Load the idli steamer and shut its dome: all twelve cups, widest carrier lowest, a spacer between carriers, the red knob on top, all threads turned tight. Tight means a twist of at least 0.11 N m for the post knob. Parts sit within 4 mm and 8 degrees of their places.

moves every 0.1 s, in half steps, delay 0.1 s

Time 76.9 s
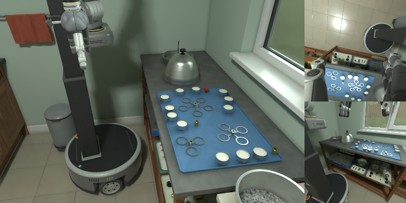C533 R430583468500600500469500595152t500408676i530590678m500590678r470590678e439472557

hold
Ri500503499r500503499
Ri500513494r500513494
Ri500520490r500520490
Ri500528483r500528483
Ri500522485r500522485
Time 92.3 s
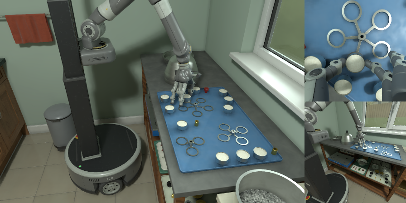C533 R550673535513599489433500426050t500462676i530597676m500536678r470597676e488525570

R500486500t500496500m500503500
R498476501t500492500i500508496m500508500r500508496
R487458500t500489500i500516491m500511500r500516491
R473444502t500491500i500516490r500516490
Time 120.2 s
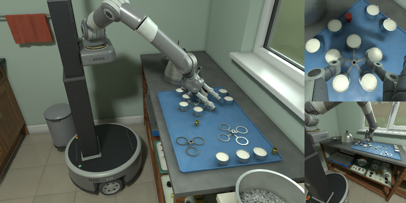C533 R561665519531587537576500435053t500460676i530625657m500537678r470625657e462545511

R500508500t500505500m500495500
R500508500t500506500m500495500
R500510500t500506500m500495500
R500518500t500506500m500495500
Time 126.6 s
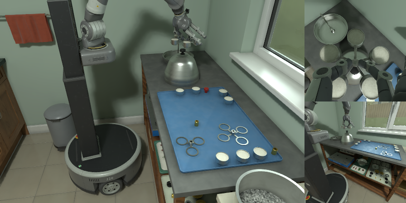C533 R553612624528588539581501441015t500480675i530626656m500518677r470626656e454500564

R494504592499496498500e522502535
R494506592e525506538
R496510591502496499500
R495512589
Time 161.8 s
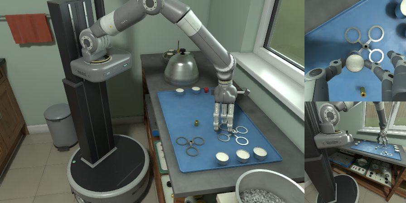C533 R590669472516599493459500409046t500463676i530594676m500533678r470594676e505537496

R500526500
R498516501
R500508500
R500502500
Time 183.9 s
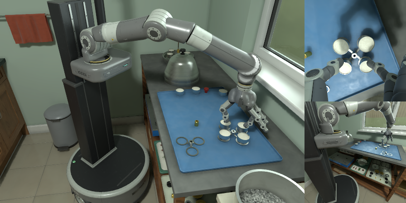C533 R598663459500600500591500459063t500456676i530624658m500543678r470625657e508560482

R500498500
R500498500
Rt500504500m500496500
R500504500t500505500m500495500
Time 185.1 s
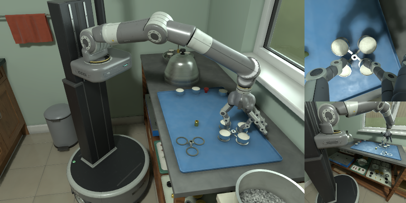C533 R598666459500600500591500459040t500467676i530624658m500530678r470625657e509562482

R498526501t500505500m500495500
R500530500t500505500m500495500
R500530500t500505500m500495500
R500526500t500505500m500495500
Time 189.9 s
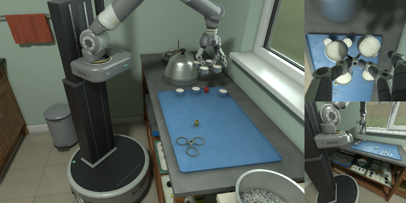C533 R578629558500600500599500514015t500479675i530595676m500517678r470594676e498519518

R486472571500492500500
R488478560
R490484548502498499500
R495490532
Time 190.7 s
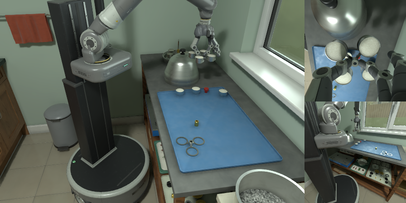C533 R575624577500600500598500519015t500479675i530595676m500517678r470594676e498519526

hold
hold
hold
hold
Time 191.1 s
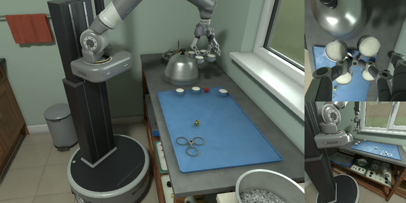C533 R575624577500600500598500519015t500479675i530595676m500517678r470594676e498519526

R499498498
R502498493m500470485 B499500501
R503496492 B498500503
R505496492 B497500506
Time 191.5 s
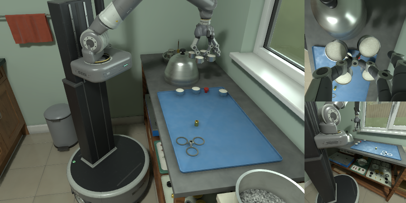C533 R575624576500600500598500519014t500479675i530595676m500517678r470594676e498519526

R507496489500502500500 B496500508
R509498484 B495500509
R510498477500502500500e506506487 B494500510
R513496472500504500500 B494500511
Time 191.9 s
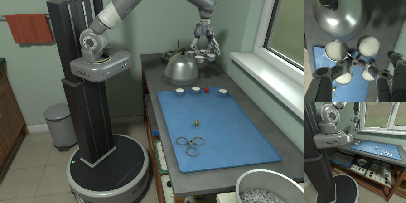C533 R575624579500600500598500521014t500479675i530595676m500517678r470594676e497520528

R516496468500506500500 B493500513
R518498463 B492500515
R520498463500504500500 B491500517
R522496457499506498500 B490500517
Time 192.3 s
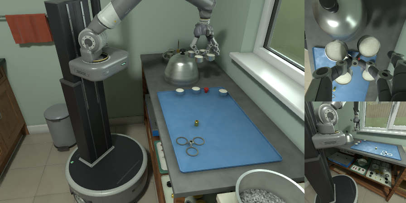C533 R574624580500600501598500522014t500479675i530595676m500517678r470594676e496521530

R524496450497508499500 B489500518
R525496448498508501500 B489500520
R527498447500506500500 B489500521
R528498443500508500500 B488500522
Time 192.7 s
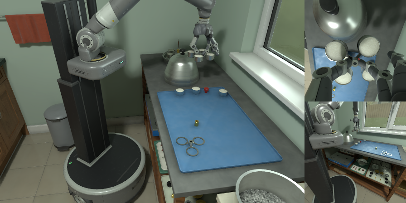C533 R574624582500600500598500522014t500479675i530595676m500517678r470594676e493522535

R528496438500508500500 B488500522
R530496437500508500500 B487500523
R532498437499508498500 B487500524
R531498435499510498500 B487500524
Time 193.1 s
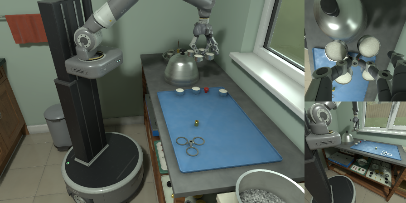C533 R574624583500600500597500523014t500479675i530595676m500517678r470594676e491524539

R530496433500510500500e510514470 B487500524
R531498430500510500500 B487500524
R534498432500510500500 B487500524
R533496434500510500500 B487500524
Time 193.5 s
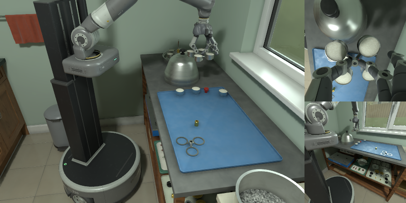C533 R574624583500600500597500523014t500479675i530595676m500517678r470594676e488527542

R530498433500508500500 B487500524
R530498433499508498500 B487500523
R530496433499510498500 B487500522
R528496434500510500500 B488500522
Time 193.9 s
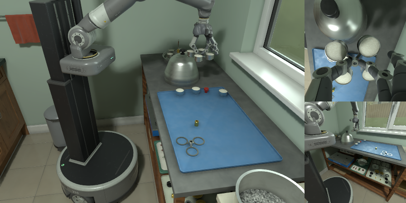C533 R574624583500600500597500523014t500479675i530595676m500517678r470594676e485530545

R528496438500508500500 B489500521
R529498440500508500500 B489500520
R526498439500510500500 B490500519
R523496442499508498500 B490500518
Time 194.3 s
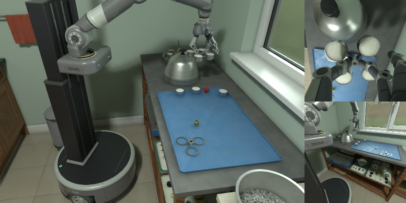C533 R574624583500600500597500522014t500479675i530595676m500517678r470594676e483534548

R523496447499508498500 B491500516
R520496450498508501500 B492500515
R518498452498506501500 B493500514
R517500459500506500500 B493500512
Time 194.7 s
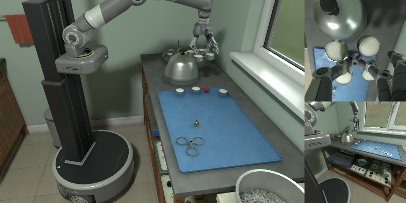C533 R574624581500600500598500521014t500479675i530595676m500517678r470594676e482536551

R514496463 B494500510
R512494463500504500500 B495500508
R510498469500506500500 B496500507
R508500476 B497500505
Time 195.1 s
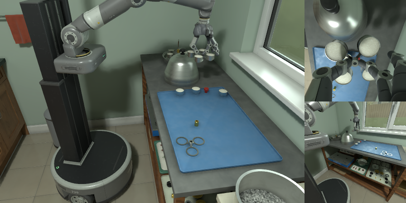C533 R574624579500600500598500520014t500479675i530595676m500517678r470594676e480538551

R504498482500502500500 B498500503
R503496484
R501496487500502500500
R501496491
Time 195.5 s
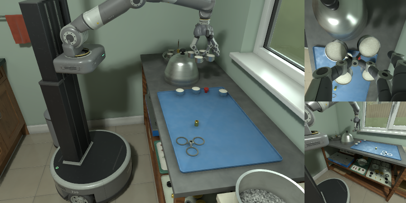C533 R574624577500600500598500520014t500479675i530595676m500517678r470594676e480538551

R500498494
hold
hold
hold
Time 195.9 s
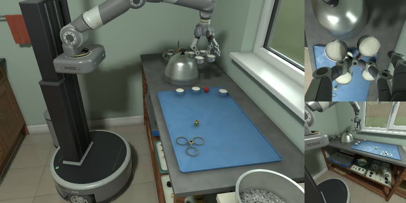C533 R574624576500600500598500519014t500479675i530595676m500517678r470594676e480538550

R499496498
R497496497 B501500502
R493498494 B503500504
R490498495500502500500 B505500506
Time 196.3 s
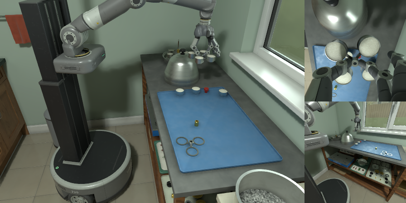C533 R574624576500600500598500519014t500479675i530595676m500517678r470594676e480538550

R489498493 B506500508
R487496488500502500500 B507500510
R482494481 B509500512
R481496477500504500500 B511500513
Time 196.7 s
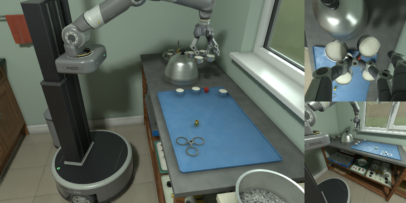C533 R574624578500600500598500521014t500479675i530595676m500517678r470594676e481534550

R479498474500506500500 B512500515
R477498468500506500500 B513500517
R474496465500506500500 B514500518
R474496460501506502500 B514500519
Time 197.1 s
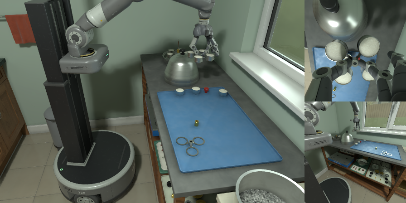C533 R574624580500600500598500521014t500479675i530595676m500517678r470594676e483528549

R476498458501506502500 B515500520
R472498455500506500500 B516500521
R473496452500508500500 B516500521
R473496450498508501500 B516500521
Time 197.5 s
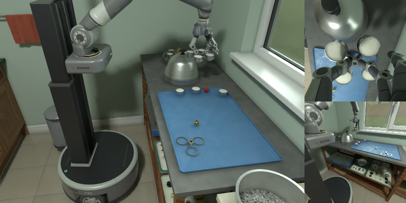C533 R573624581500600500597500523014t500479675i530595676m500517678r470594676e485523549

R473496450498508501500 B516500521
R475496452500508500500 B516500521
R475498452501508502500 B515500520
R475496450501508502500 B515500519
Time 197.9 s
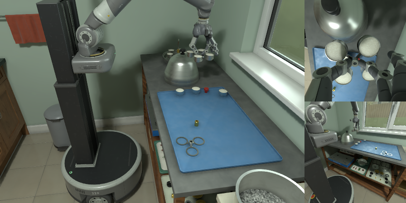C533 R573624581500600500597500523014t500479675i530595676m500517678r470594676e487518549

R477496451500508500500e479482472 B514500518
R481496456500508500500 B513500517
R482498458500508500500 B512500516
R481496462500506500500 B511500514
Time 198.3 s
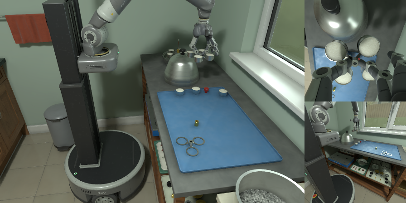C533 R573624580500600500598500522014t500479675i530595676m500517678r470594676e489514549

R484498463498506501500 B510500513
R487496466498506501500 B508500511
R491498469501504502500 B506500508
R494496472500504500500 B505500506
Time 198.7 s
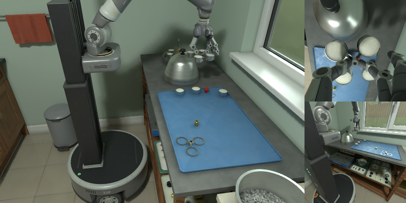C533 R574624579500600500598500521014t500479675i530595676m500517678r470594676e490512549

R496496478500504500500 B504500504
R499498485
R500498487500502500500
R498496490
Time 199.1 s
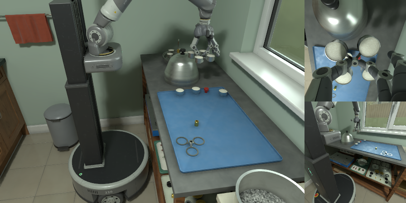C533 R574624576500600500598500520014t500479675i530595676m500517678r470594676e490511548

R500496494
hold
hold
hold
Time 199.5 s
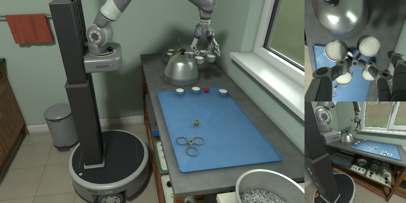C533 R574624575500600500598500519014t500479675i530595676m500517678r470594676e490511548

hold
hold
R500490506
R499482515500498500500
R497476533500496500500
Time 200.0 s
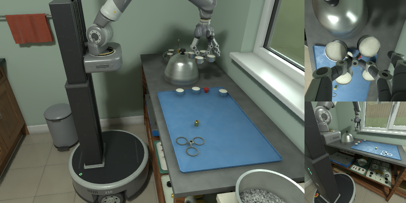C533 R574622577500600500598500520014t500479675i530595676m500517678r470594676e490511549

R496472551500494500500
R493468567500492500500
R490468581500490500500
R486472587500488500500
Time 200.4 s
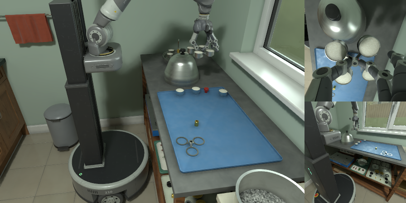C533 R573617588500600500597500525014t500479675i530595676m500517678r470594676e489510554

R484478589500486500500
R484482589500486500500
R483488590500486500500
R483492590500484500500
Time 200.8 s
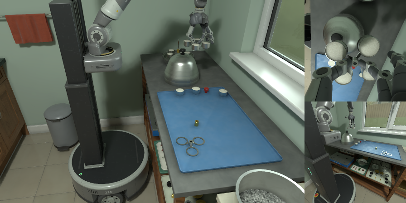C533 R570613608500600500594500535014t500479675i530595676m500517678r470594676e490510562

R478496589500484500500
R480498589502484499500e514514531
R478500589502484499500t500519493m500469484e516518532
R480502589500484500500
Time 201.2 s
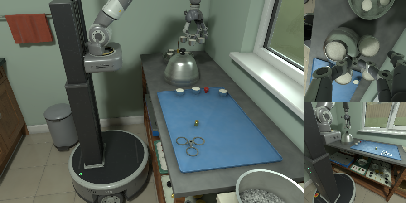C533 R565613628500600500589500546014t500479675i530595676m500517678r470594676e493514570

R479504591500484500500
R479508591502484499500
R480510589502484499500
R482510588502484499500
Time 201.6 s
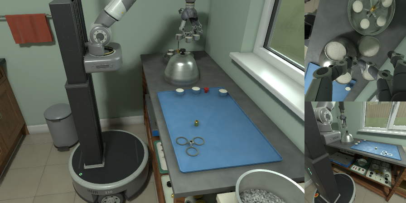C533 R560615651499600500582500558014t500479676i530595676m500517678r470594676e496519581

R482512588502484499500
R480514589500486500500
R482514588499486498500
R483516590502488499500
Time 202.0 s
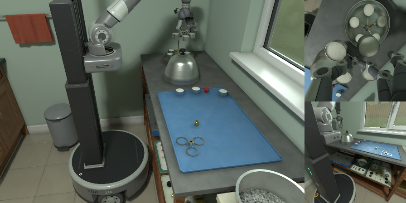C533 R556618668499600500575501566014t500479676i530595676m500517678r470594676e498527594

R486518587502490499500
R488520577502490499500
R488522571
R491520557501496497500
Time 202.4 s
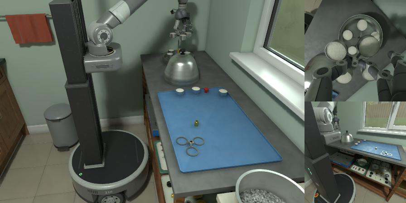C533 R553623688499600500570500571014t500479676i530595676m500517678r470594676e498538607

R494520541
R498516524
R500512511
R499504503
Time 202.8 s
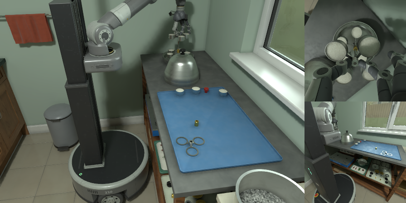C533 R552628695500600500569500572014t500479676i530595676m500517678r470594676e497544613

hold
hold
hold
hold
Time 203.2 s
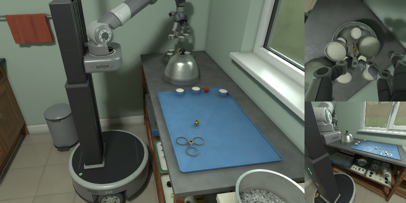C533 R552628695500600500569499572014t500479676i530595676m500517678r470594676e497544613

R500498500
R499502498500504500500e509506496
R499506498500506500500e507506497
R501508497500506500500
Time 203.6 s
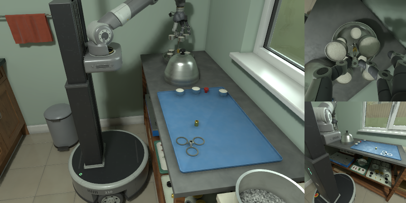C533 R552629694500600500571500571014t500479676i530595676m500517678r470594676e498545612

R497508499500506500500
R497508499500506500500
R499508498500506500500
R499508498500506500500
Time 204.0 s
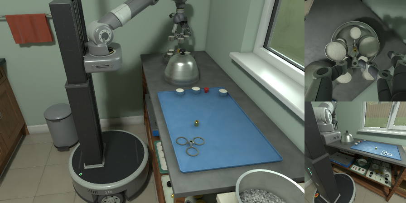C533 R552632694500600500574500567014t500479676i530595676m500517678r470594676e499545612

R500504500
R500500500
hold
hold
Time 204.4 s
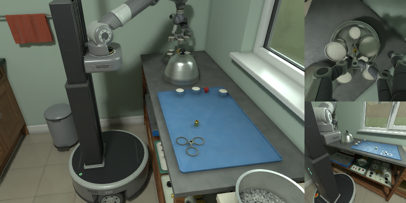C533 R552633694500600500575500566014t500479676i530595676m500517678r470594676e499546613

hold
R500506500
R500516500
R499522498
R499522498
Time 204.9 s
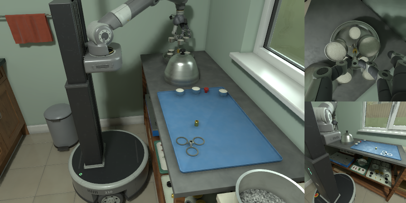C533 R552635694500600500575500566014t500479676i530595676m500517678r470594676e499547613

R499522498
R499522498
R500522500
R500522500
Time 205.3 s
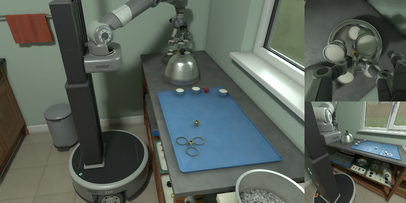C533 R552642694500600500575500566014t500479676i530595676m500516677r470594676e500549613

R499522498
R499522498
R499528498t500517493m500477489
R499538498
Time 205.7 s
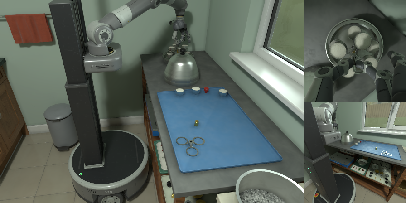C533 R552644694501600501575499566001t500484674i530595676m500509674r470594676e501551613

R497538499m500478490
R494532502
R490524508501500502500
R488516509t500514494m500482492
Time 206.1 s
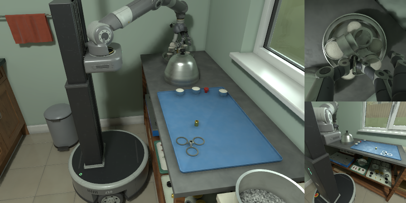C533 R553650693501600500575499566000t500488673i530595676m500503672r470594677e502553613

hold
Rt500494503i500530481m500507507r500531480
Rm500506506
Rt500502500i500521486m500503503r500522485
